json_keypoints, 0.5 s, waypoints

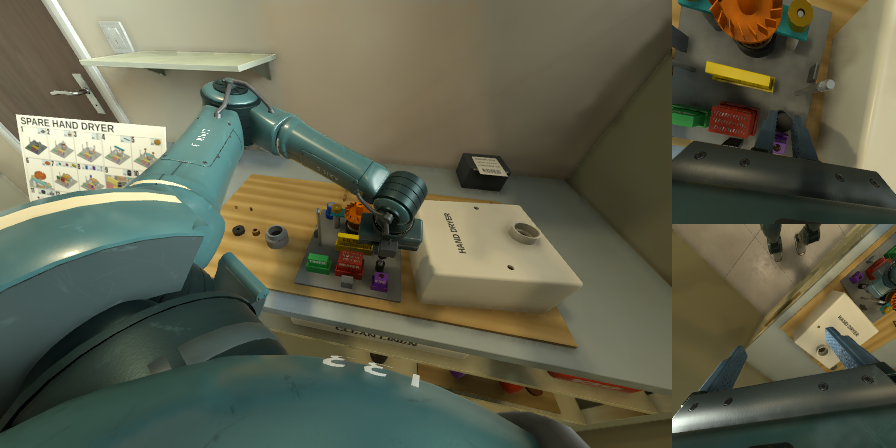R 392 -142 434, 0 0 -100, 0 100 0, 110. L 410 196 95, 30 16 -94, 51 -86 1, 21. Base. Head 42 43. Camera 91 55 484, 54 49 -68, 67 -74 0
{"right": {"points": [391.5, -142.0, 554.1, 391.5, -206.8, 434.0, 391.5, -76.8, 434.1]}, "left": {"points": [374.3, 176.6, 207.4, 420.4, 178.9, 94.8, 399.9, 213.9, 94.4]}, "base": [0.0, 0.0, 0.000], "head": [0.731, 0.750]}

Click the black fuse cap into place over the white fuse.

{"right": {"points": [391.5, -141.8, 554.1, 391.5, -206.6, 434.0, 391.6, -76.6, 434.1]}, "left": {"points": [375.1, 177.2, 201.2, 418.9, 183.3, 88.5, 402.9, 210.6, 88.2]}, "base": [0.0, -0.2, 0.000], "head": [0.730, 0.749]}
